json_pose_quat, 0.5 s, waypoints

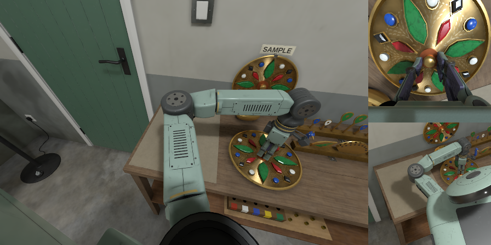R 671 -143 820, 0 0 -100, -95 31 0, 34. Base. Camera 231 33 1309, 65 29 -70, 41 -91 0
{"arm": {"position": [0.671, -0.143, 0.820], "rotation": [0.001, 0.588, -0.809, -0.002], "gripper": 0.034}, "base": [0.000, 0.000, 0.000]}

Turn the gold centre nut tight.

{"arm": {"rotation": [0.001, 0.928, -0.372, -0.002]}}
